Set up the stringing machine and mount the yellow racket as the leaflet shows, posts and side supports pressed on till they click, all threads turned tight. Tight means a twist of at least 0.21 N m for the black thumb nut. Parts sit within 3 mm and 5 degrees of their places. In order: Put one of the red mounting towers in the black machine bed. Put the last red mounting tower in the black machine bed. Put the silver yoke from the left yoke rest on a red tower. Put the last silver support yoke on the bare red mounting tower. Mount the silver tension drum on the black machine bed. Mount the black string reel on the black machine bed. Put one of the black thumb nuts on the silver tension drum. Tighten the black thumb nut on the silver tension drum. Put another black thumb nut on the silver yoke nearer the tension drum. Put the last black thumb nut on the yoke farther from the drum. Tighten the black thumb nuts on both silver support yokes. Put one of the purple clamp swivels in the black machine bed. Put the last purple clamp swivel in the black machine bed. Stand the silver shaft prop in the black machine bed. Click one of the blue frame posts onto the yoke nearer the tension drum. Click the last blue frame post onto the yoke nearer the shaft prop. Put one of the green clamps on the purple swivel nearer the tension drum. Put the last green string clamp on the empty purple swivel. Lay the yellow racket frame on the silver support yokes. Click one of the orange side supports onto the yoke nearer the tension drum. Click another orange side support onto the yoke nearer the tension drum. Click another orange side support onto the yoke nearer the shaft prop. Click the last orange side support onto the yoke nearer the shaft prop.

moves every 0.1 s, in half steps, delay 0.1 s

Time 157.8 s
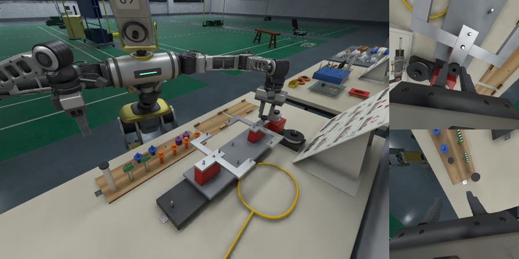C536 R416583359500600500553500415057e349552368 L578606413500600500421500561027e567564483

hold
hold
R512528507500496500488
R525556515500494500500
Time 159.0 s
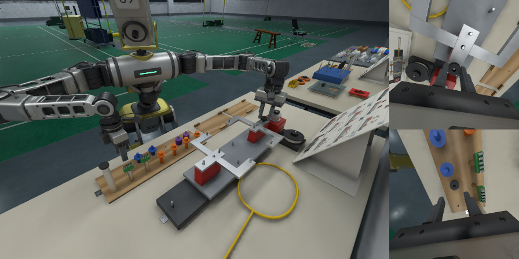C536 R433625369499600501567501426045e363565359 L578606413500600500421500561027e567564483

R506534504500498498500
hold
hold
hold
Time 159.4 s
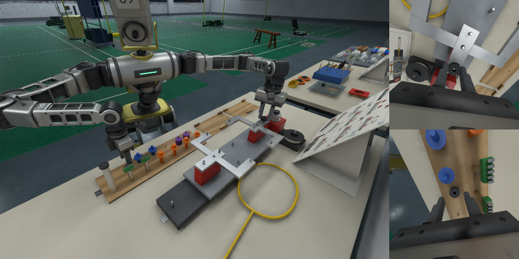C536 R434629370500600501567500426045e363567359 L578606413500600500421500561027e567564483

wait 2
R502520498498500500500
R502540498
R500544500
R500538500
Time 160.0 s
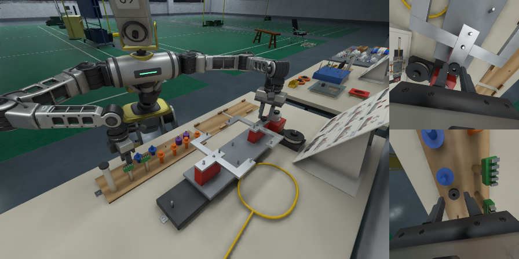C536 R434633370500600500567500426045e364569358 L578606413500600500421500561027e567564483

R500524500
hold
hold
hold
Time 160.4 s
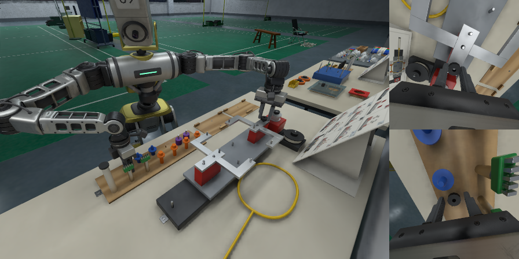C536 R434639370500600500567500426045e364571359 L578606413500600500421500561027e567564483

R500500498500500500460
R500500498500500500460
R500500500500500500460
hold
hold
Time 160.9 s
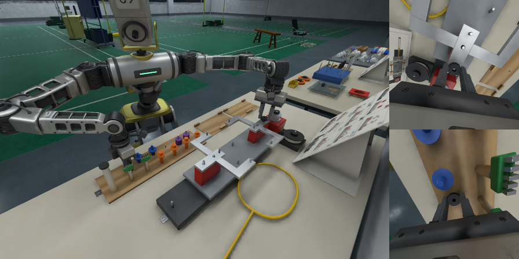C536 R434639370500600500568500426027e364571359 L578606413500600500421500561027e567564483

R500498500
R500486500
R500468498
R502448500500502500500
R502430500
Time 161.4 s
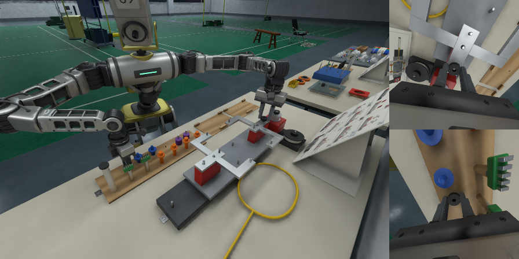C536 R434635369500600500567500426027e364570359 L578606413500600500421500561027e567564483

R512420497500504500500e510460495 Le502500500
R530414492500506502500
R551424485500506502500
R573444480502504500500
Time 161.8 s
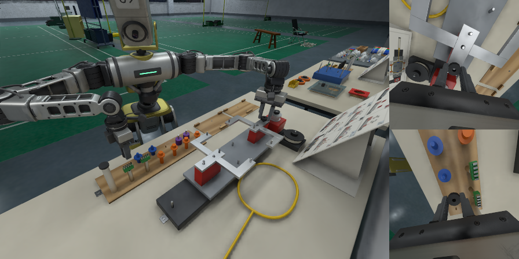C536 R439615368500600499565499424027e370560356 L578606413500600500421500561027e567564483

R589462475502504500500
R595476473500506500500
R597482473498506498500
R597482471498506498500
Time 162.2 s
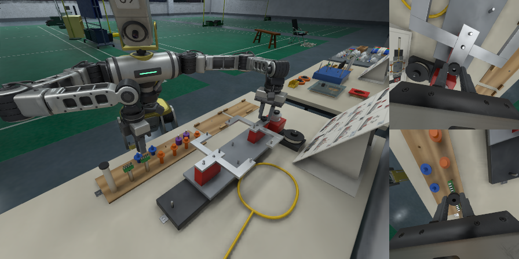C536 R456608363499600500562501422027e385557353 L578606413500600500421500561027e567564483

R599482471
R599484471498504498500
R599484471498506498500
R599484471498506498500
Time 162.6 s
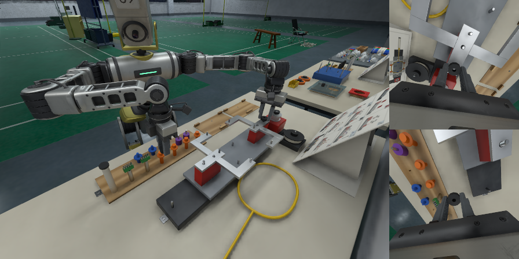C536 R477604357499600500559500419027e406555353 L578606413500600500421500561027e567564483

R597484471498506498500
R597486471498506500500
R583494474
R561508481498502498500
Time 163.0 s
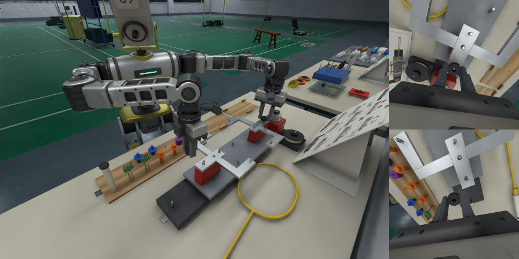C536 R499600351499600500555501416027e429553361 L578606413500600500421500561027e567564483

R537516486
R516514491
hold
hold
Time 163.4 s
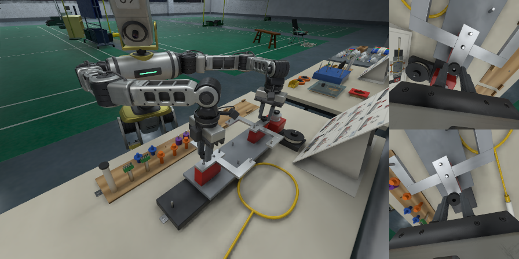C536 R508602349500600500554500416027e439554368 L578606413500600500421500561027e567564483

R500502498500502500500
hold
hold
R500502500
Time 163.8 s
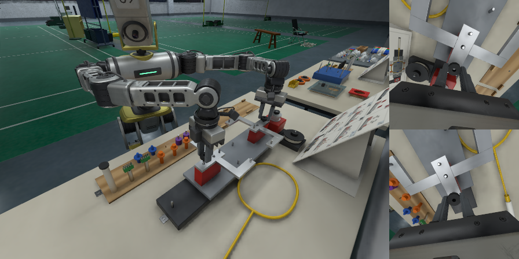C536 R508602348500600499554500416027e439554368 L578606413500600500421500561027e567564483

R498506500
R498508498
R500508498502500500500
R500508500
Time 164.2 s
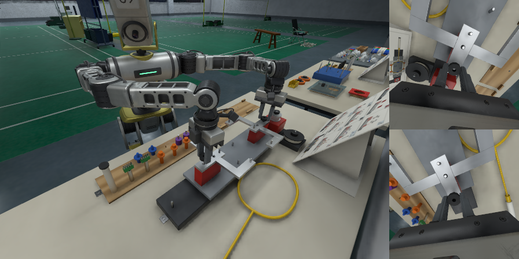C536 R508603348500600500553500416027e438555367 L578606413500600500421500561027e567564483

R500510500
R500510498
R500510500
R500510500
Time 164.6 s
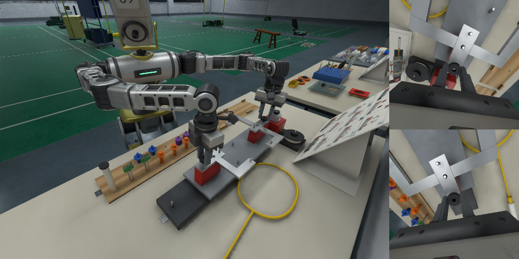C536 R508605348500600500554500416027e438556367 L578606413500600500421500561027e567564483

R500510500
R500508500
hold
hold
R500504500500546500500 L500502498500540500500
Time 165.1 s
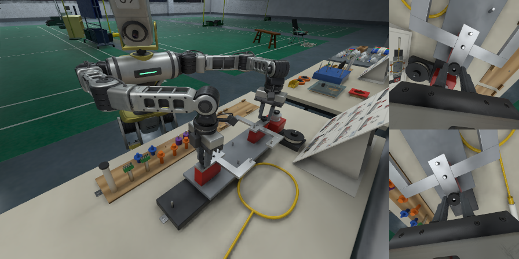C536 R508607348500600500554500416027e438557367 L578606413500600500421500561027e567564483

R500504500500592500500 L500502498500582500500
R500504500500606500500 L500502498498596500500
R500504500500606500500 L500502498498596500500
R500504500500608500500 L500502498500596500500
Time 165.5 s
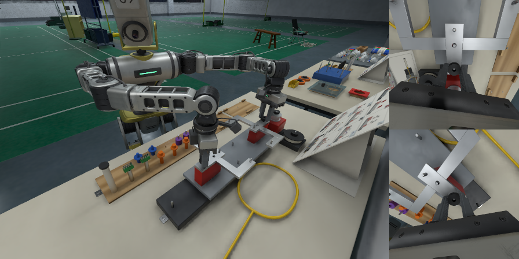C536 R508607348500600500502500400027e438557367 L578606413500600500458500591027e567564483

R500504498500610500500e498500500 L500502498500598500500e500494502
R500504498502608500500 L500502498498598500500
R500504498502608500500 L500502498498596500500
R500504498500610500500 L500502498500596500500
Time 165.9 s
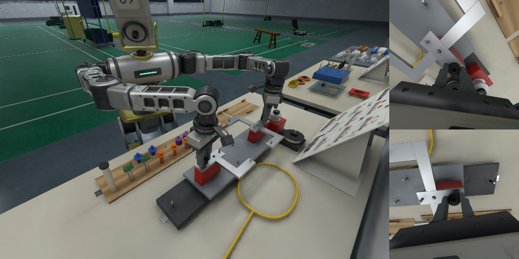C536 R508607348500600500428500430027e438556367 L578606413500600500531500595027e567564483

R500504498500610500500 L500502498500596500500
R500504498502608500500 L500502498498596502500
R500504498502608500500 L500502500498588500500
R500504498500608500500 L500502500500554500500
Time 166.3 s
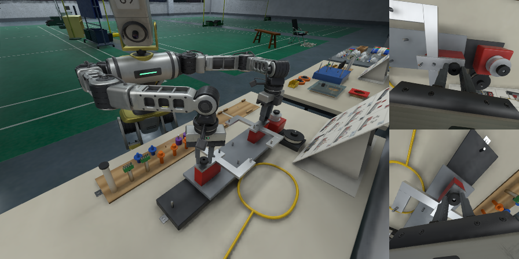C536 R508607348500600500400500505027e438556367 L578606413500600500587500550027e567564483

R500504498500608500500
R500504498502610500500 L502502498500504500500
R500504498500610500500
R500504498500608502500e500492504
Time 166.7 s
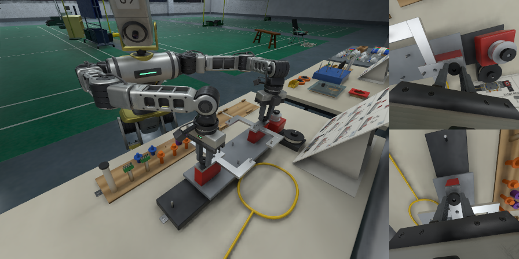C536 R508607348500600500445500583027e438555367 L578606413500600500596500527027e567565483

R500504498502600500500
R500504498500564500500
hold
hold
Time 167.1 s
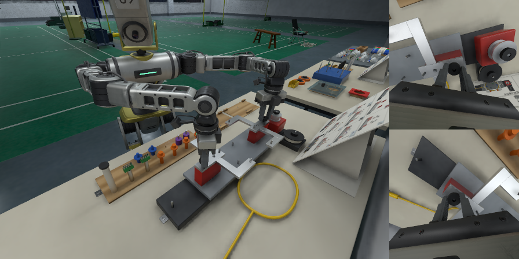C536 R508607348500600500498500600027e438554367 L578606413500600500596500527027e567565483

hold
R500504500500500502513 L500502500500498500513
hold
R500500500
